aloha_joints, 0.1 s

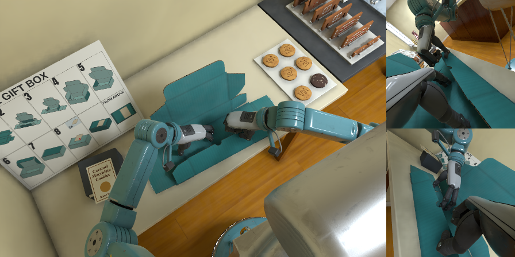R joints 26 29 -43 125 24 -70 17, 425 -58 38, 13 11 -99, 76 63 17, 4, tips 19 20 106, 20 35 72, 6 44 74. L joints 52 29 -56 94 76 -69 -44, 455 60 16, 2 -2 -100, 1 100 -2, 92, tips 16 7 124, 21 -99 126, 4 -102 125. Torso joints 293. Base. Camera 130 179 900, 39 -14 -91, -47 -88 -6
[0.907, 0.508, -0.974, 1.644, 1.328, -1.206, -0.765, 0.96, 0.016, 0.007, 0.124, 0.021, -0.099, 0.126, 0.004, -0.102, 0.125, 0.461, 0.503, -0.754, 2.186, 0.412, -1.218, 0.303, 0.04, 0.019, 0.020, 0.106, 0.020, 0.035, 0.072, 0.006, 0.044, 0.074, 0.293, 0.000, 0.000, 0.000]

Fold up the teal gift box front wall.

[0.899, 0.501, -0.989, 1.612, 1.329, -1.212, -0.797, 0.80, 0.011, 0.003, 0.125, 0.021, -0.099, 0.125, 0.008, -0.095, 0.127, 0.438, 0.515, -0.761, 2.269, 0.392, -1.284, 0.333, 0.03, 0.017, 0.021, 0.106, 0.019, 0.036, 0.072, 0.006, 0.044, 0.075, 0.292, 0.000, 0.000, 0.000]
